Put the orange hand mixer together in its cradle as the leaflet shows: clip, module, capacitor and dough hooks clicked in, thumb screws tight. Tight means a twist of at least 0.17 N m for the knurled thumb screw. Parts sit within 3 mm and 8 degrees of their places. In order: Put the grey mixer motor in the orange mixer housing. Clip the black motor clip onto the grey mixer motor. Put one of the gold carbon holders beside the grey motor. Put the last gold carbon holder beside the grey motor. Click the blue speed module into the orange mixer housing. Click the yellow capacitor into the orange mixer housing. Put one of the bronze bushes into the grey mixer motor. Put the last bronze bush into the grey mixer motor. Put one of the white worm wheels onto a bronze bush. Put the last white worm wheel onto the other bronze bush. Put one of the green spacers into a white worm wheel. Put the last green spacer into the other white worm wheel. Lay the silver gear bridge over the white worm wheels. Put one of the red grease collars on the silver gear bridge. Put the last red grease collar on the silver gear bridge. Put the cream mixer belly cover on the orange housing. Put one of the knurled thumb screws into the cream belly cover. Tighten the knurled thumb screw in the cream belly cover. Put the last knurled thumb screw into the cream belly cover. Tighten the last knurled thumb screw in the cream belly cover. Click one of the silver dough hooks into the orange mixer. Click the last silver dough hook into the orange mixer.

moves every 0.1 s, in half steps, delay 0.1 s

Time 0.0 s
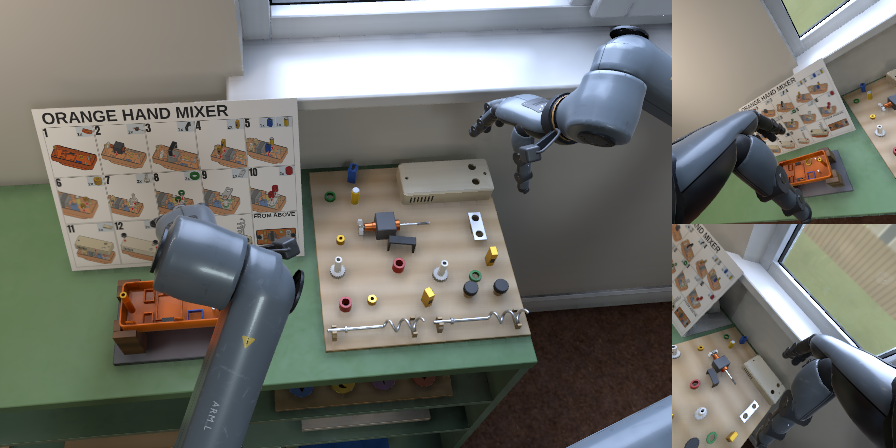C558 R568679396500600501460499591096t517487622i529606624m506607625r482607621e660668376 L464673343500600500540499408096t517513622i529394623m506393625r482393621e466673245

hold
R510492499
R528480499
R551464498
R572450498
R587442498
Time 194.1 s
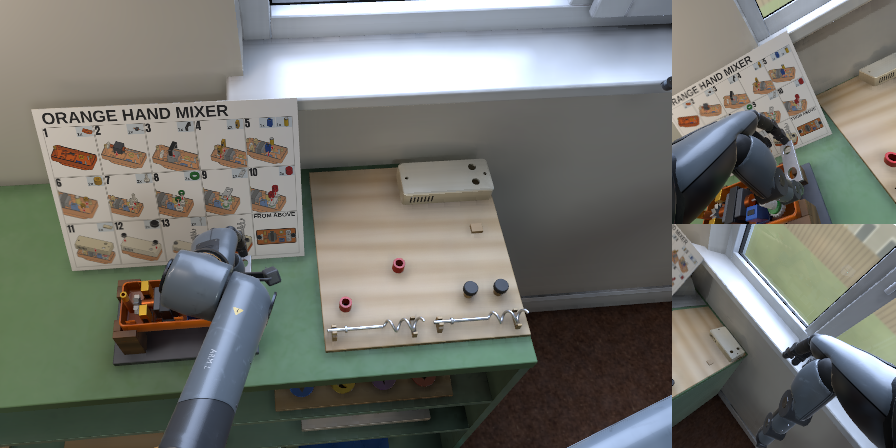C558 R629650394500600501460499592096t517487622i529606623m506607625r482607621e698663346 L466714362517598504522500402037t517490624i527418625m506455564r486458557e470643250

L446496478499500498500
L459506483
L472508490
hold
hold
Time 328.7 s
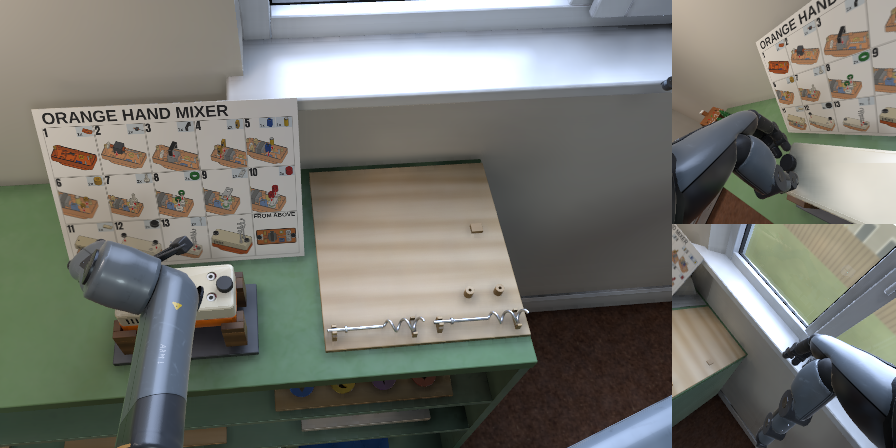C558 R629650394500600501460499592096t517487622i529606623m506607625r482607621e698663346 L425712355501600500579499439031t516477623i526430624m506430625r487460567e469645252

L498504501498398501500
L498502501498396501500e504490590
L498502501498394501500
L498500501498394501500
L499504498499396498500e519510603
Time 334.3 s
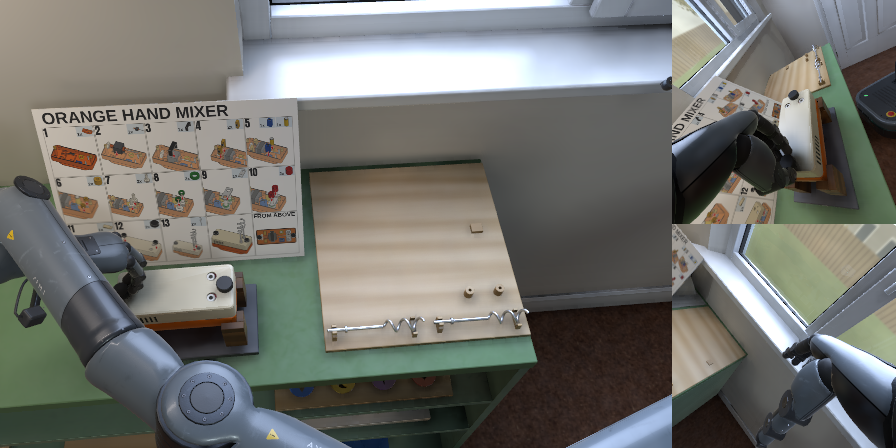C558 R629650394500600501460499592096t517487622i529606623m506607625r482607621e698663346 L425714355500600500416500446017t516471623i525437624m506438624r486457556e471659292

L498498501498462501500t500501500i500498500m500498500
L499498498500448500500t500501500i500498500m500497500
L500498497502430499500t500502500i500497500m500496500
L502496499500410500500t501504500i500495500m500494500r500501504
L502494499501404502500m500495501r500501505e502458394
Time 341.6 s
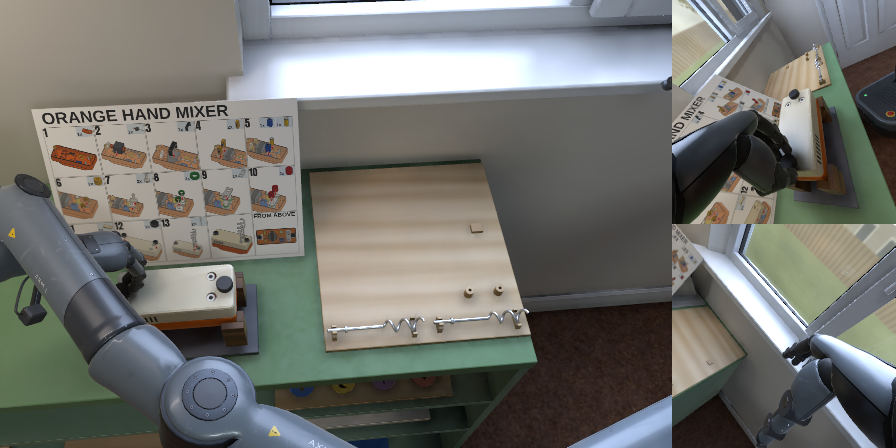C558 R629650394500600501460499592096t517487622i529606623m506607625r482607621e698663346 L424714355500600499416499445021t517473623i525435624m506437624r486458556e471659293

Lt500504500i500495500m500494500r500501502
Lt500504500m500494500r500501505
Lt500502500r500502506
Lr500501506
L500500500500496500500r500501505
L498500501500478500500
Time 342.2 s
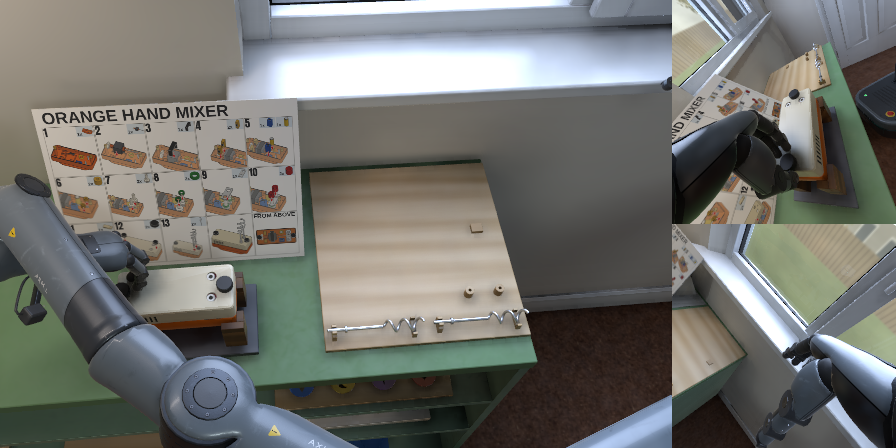C558 R629650394500600501460499592096t517487622i529606623m506607625r482607621e698663346 L424714355500600499416499445030t517477623i526430624m506430624r487460563e471659293

L500498500500460500500r500500502
L502496496502446499500
L502496496503428500500
L502496499501412502500
L504496499502406499500
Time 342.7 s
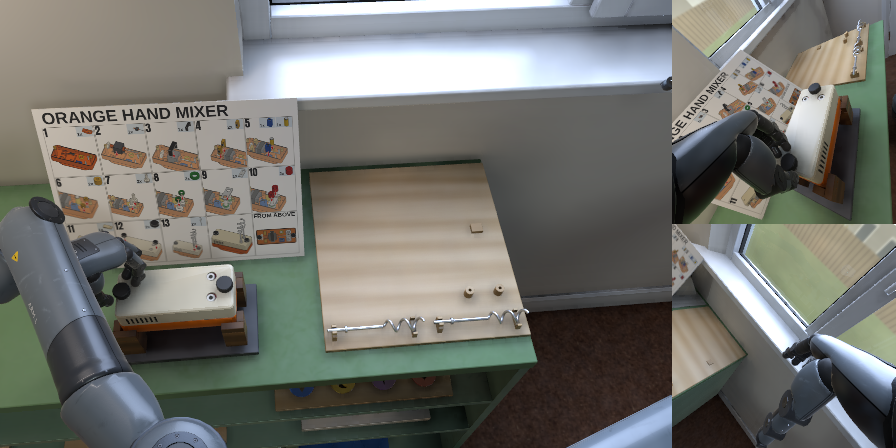C558 R629650394500600501460499592096t517487622i529606623m506607625r482607621e698663346 L424714355500600499445499417030t517477623i526430624m506430624r487460566e466653273

L506496500503410500500
L503498500501416502500
L501498502503424500500
L503498503503426500500
L503498503501426502500
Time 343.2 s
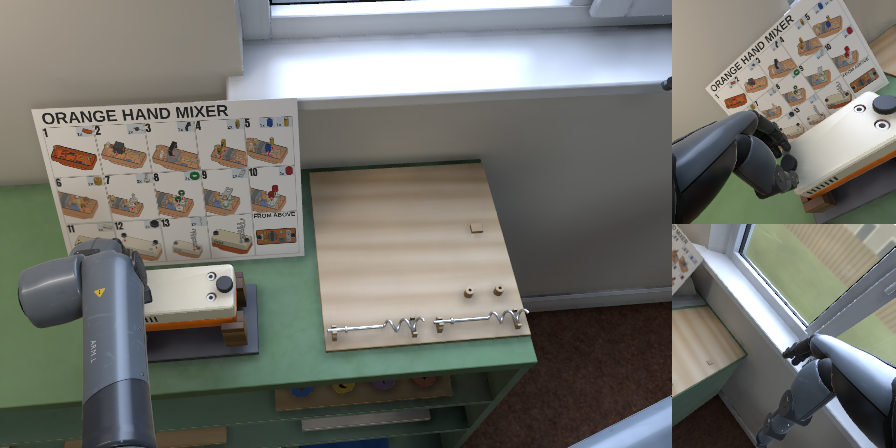C558 R629650394500600501460499592096t517487622i529606623m506607625r482607621e698663346 L424713355500600499521499402030t517477623i526430624m506430624r487460566e468647253

L503496503501426502500
L501498502501420502500e501494510
L500502500500406500500
L500500503501398502500
L500504500501394502500
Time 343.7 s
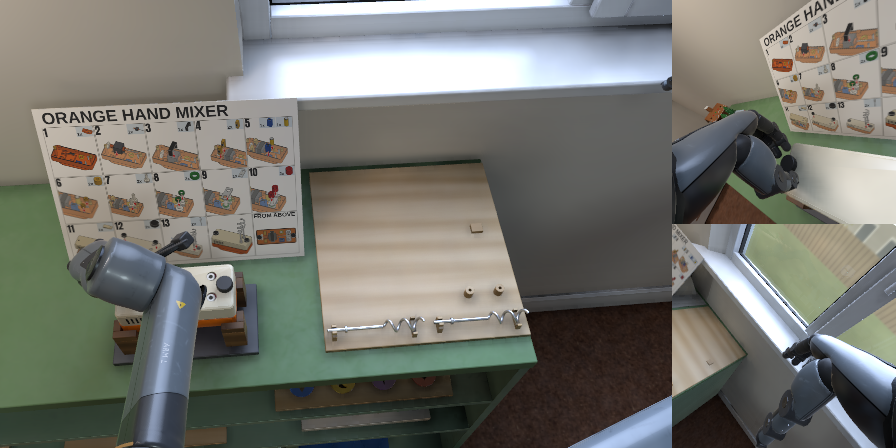C558 R629650394500600501460499592096t517487622i529606623m506607625r482607621e698663346 L425713355501600499582499443030t517477623i526430624m506430624r487460566e468646254

L498504501498392501500e499498586
L497502500497392500500
L498502501497392500500
L502504499497392500500e522504606
L502504499498392501500
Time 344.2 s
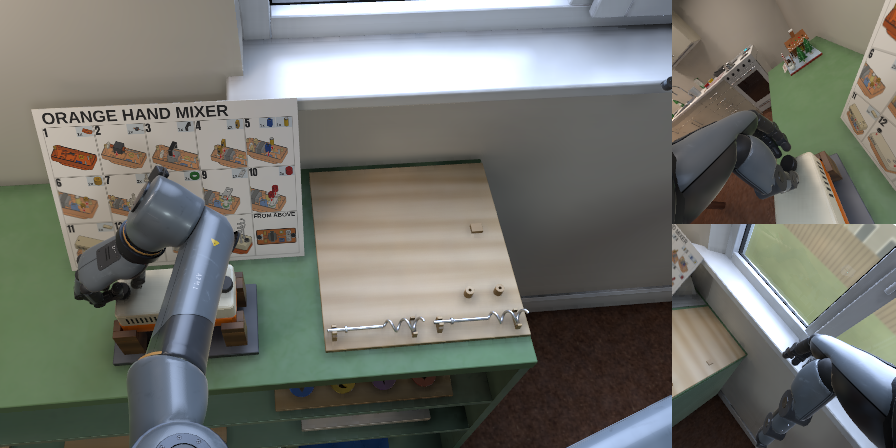C558 R629650394500600501460499592096t517487622i529606623m506607625r482607621e698663346 L424713355500600500593500537030t517477623i526430624m506430624r487460566e468647276

L499500498498394501500
L502504499499412498500e531532587
L503502500500454497500
hold
hold
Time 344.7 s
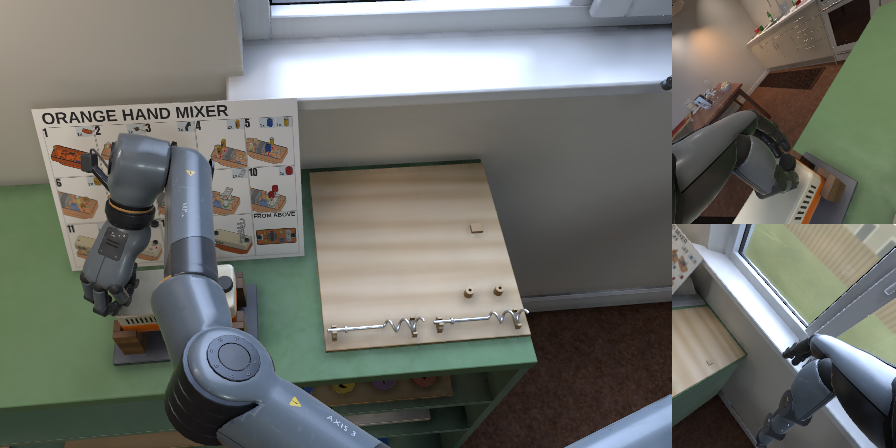C558 R629651394500600501460499592096t517487622i529606623m506607625r482607621e698663346 L424714355500600500539500592030t517477623i526430624m506430624r487460566e475652298

hold
hold
hold
hold
Lt500499500i500501500m500501500
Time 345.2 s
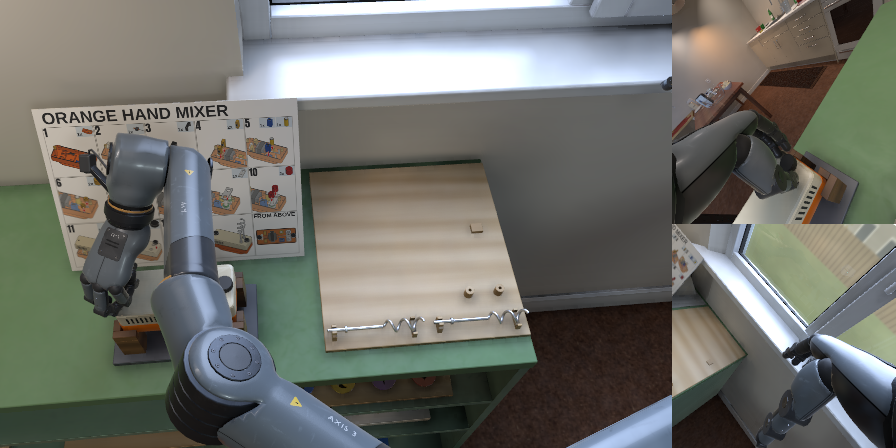C558 R629650394500600501460499592096t517487622i529606623m506607625r482607621e698663346 L424714355500600500538500592030t517477623i526430624m506430624r487460566e475652298

L500500500t500493500i500504500m500507500
Lt500491500m500509500
Lt500496500i500504500m500504500
Lt500502500i500504500
Li500504500m500499500
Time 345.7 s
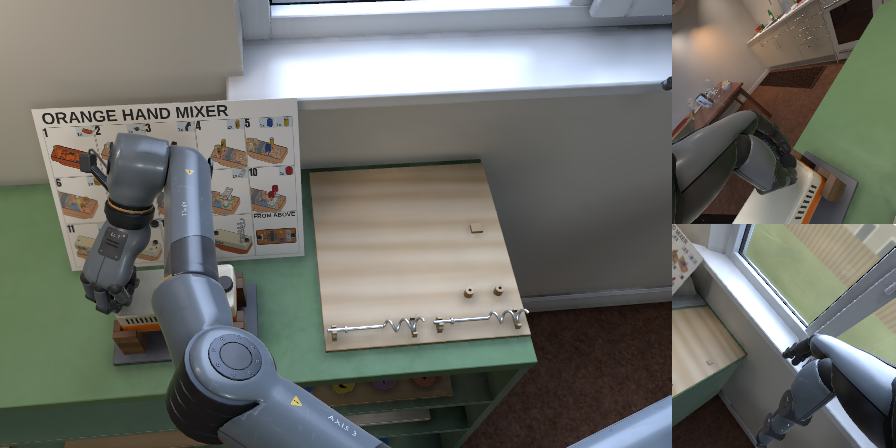C558 R629650394500600501460499592096t517487622i529606623m506607625r482607621e698663346 L424714355500600500539500592020t517471624i525434624m506436624r487460566e475652298

Lt500498500i500501500m500501500
Lt501489498i500503499m500505499r500500499
Lt501487497i500504498m500505498r500500497
Lt501490497
L500500500500504500500t501489497i500505498m500505498r500500497
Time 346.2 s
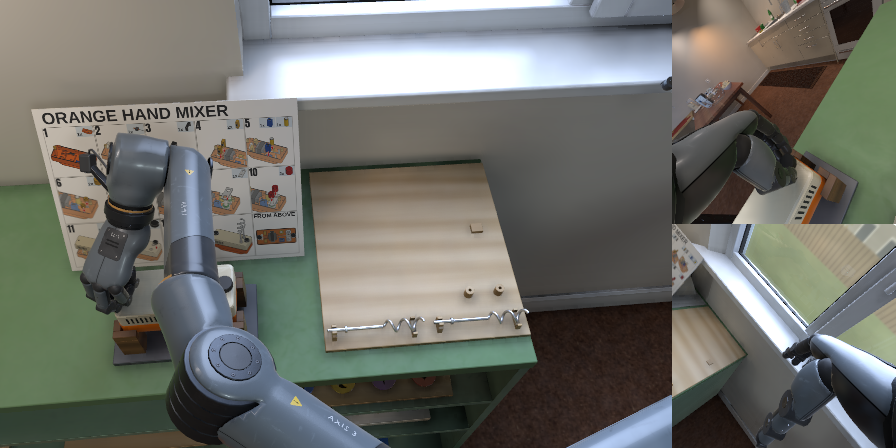C558 R629650394500600501460499592096t517487622i529606623m506607625r482607621e698663346 L424714355500600500539500592018t517471623i525436624m506437624r487460565e475652298

L500500500500534500500t501488497i499506499m500506498r500500497
L500500500500572500500t501487497
L502500499500592500500t501486496i499508498m500508497r500500497e474466413
L502500499500598500500t501484495i499509497
L502502499500604500500t501482494i499510497m500509496r500499497
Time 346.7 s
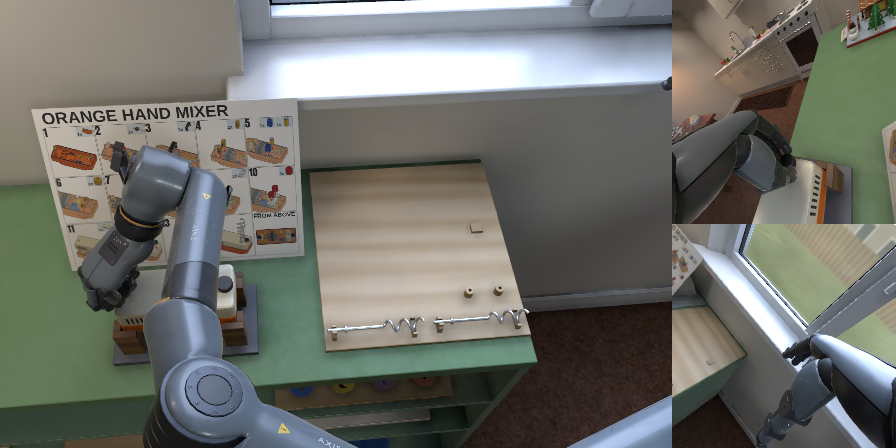C558 R629650394500600501460499592096t517487622i529606623m506607625r482607621e698663346 L425714355500600500574500567017t517470623i525436624m506437624r487460561e471647287

L502500499500608500500
L502500499502610499500r500499498
L502500499502610499500r500499499e499498408
L502500499502608499500
L503500500502606499500
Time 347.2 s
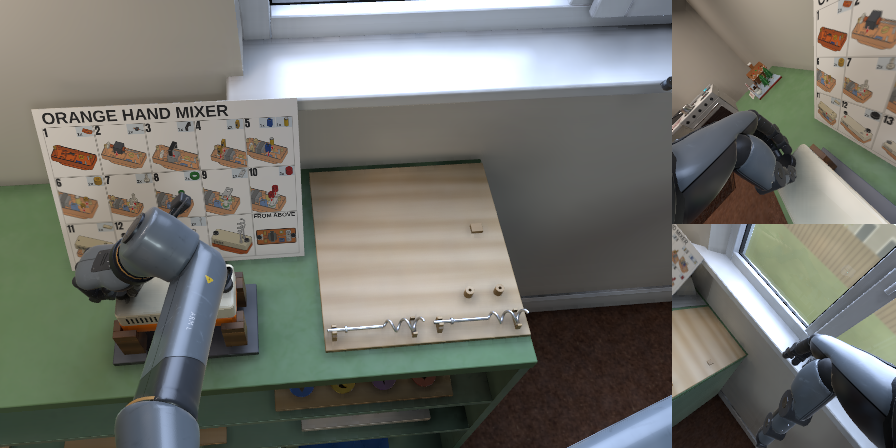C558 R629650394500600501460499591096t517487622i529606623m506607625r482607621e698663346 L425714355500600499596500473016t517469623i525436624m506437624r487458557e468645260

L500500500500596500500
L500500500500586500500
L500500500502576499500
L500500500502570499500
L498500501500566500500
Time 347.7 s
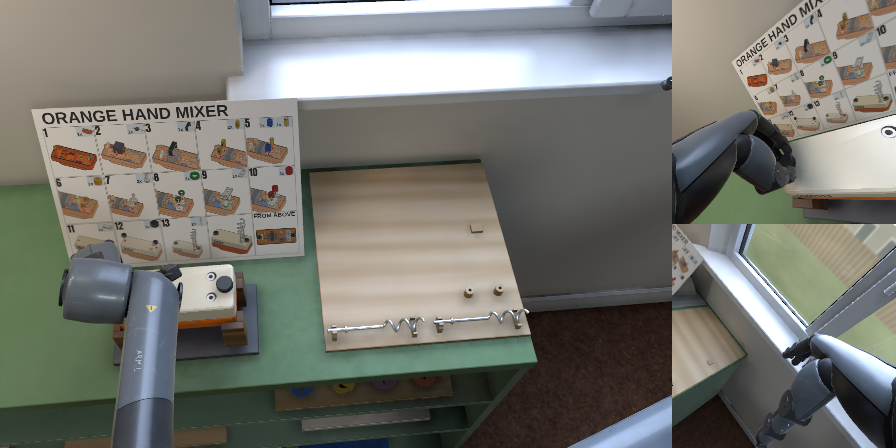C558 R629650394500600501460499591096t517487622i529606623m506607625r482607621e698663346 L425714355500600499543499410016t517469623i525436624m506436624r487458557e469646251

L498500501498564501500
L498500501497564500500
L498500501499568498500
L498500501500572500500e493516565
L498500501500578500500
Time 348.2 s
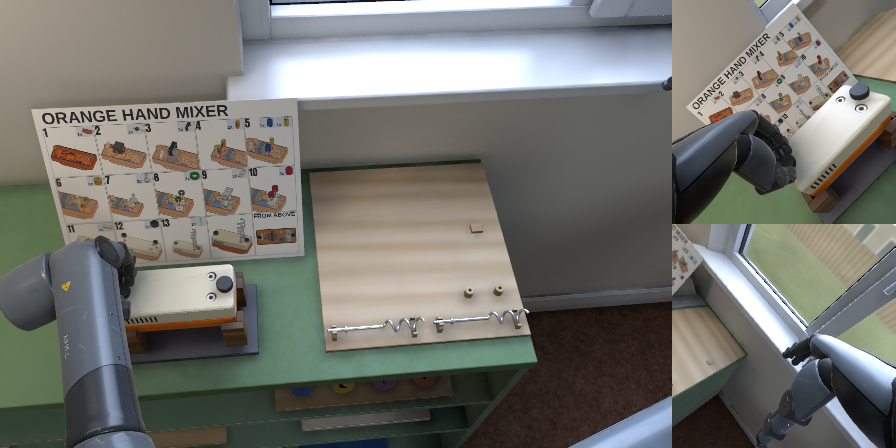C558 R629650394500600501460499592096t517487622i529606623m506607625r482607621e698663346 L424714355500600499484499401016t517470623i525437624m506437624r487458557e467648260

L498500501500578500500
L497500503499574498500
L497498503497564500500
L498498501498556501500
L500500500498536501500
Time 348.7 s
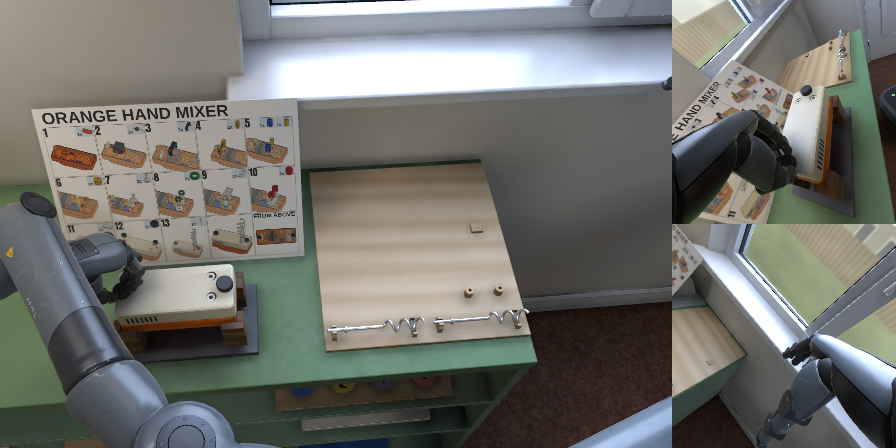C558 R629650394500600501460499592096t517487622i529606623m506607625r482607621e698663346 L424714355500600500426500433016t518470623i525436624m506437624r487458557e468656283

L500500500497514500500
L500500500
hold
L500500500500500500500
hold
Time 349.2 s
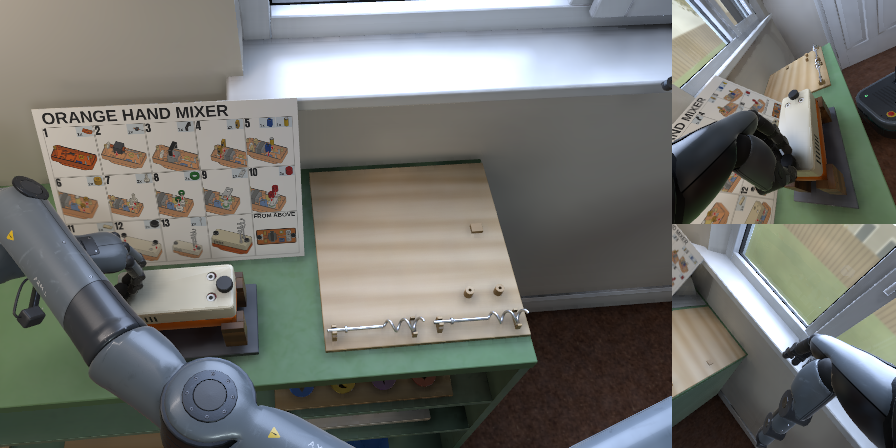C558 R629650394500600501460499591096t517487622i529606623m506607625r482607621e698663346 L424714355500600500416500445016t518470623i525436624m506437624r487458557e471660293

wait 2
Li499508497m500508497r500499499
Lt500491498i500504499m500504499
Lt500501500i500500501m500499500r500501500
L501498502496500501500i500499500r500501501
Lt500501500i500499500m500498500
Lt500501500i500498500m500498500
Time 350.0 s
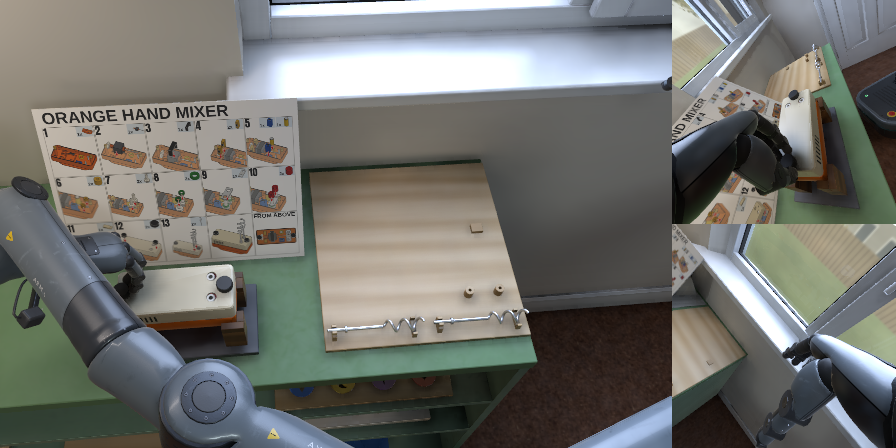C558 R629650394500600501460499592096t517487622i529606623m506607625r482607621e698663346 L424714355500600500416500446020t518472624i525435625m506436624r487458557e471660293

Lt499502500i500496500m500496500
L499500498500498500500t499504500i500496500m500495500r500501504
Lt499504500i500496500r500501505
Lt499503500r500502506
Lt499501500r500501505
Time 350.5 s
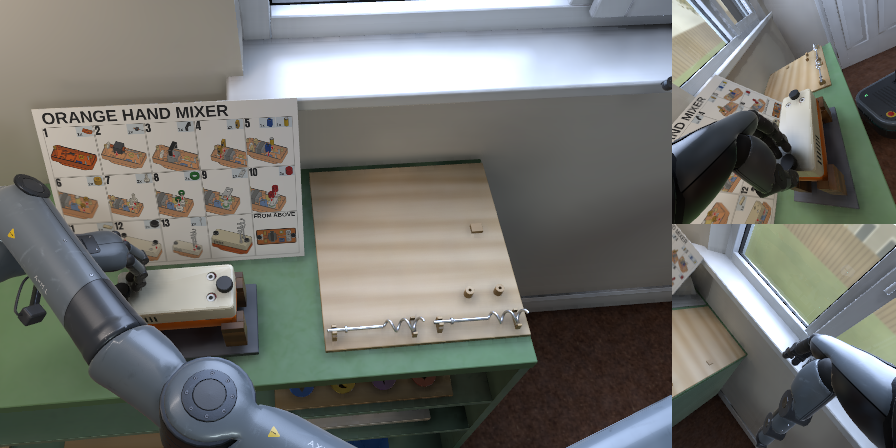C558 R629650394500600501460499592096t517487622i529606623m506607625r482607621e698663346 L424714355500600500416500445029t517476624i526431625m506431624r487459560e471660293

L500500500500488500500r500500504
L500498500500466500500m500499501
L500498497500450500500
L502496496500432500500m500499500r500500501
L503496497500414500500e493456386
